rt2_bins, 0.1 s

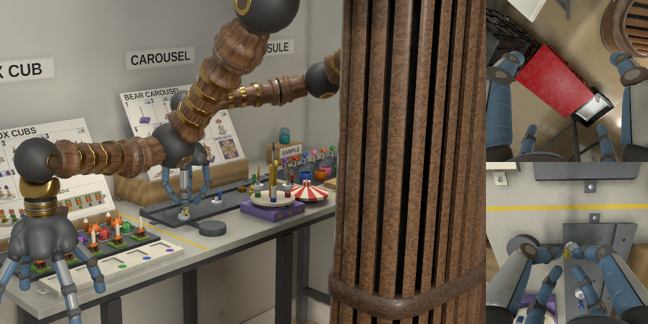R 659 26 879, 0 -1 -100, 74 -67 1, 34, tips 0 -27 179, 26 0 179, 0 26 179, -27 0 178. L 249 654 900, 0 0 -100, 0 -100 0, 195, tips 0 110 179, 110 0 179, 0 -110 179, -110 0 179. Base. Camera -886 1140 1487, 73 -63 -25, -65 -76 0

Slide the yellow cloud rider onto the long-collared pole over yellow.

0 128 128 121 128 128 128 211 128 128 128 128 128 128 128 128 128 128 128 128 128 128 128 128 128 128 0 128 128 128 128 128 128 128 128 128 128 128 128 128 128 128
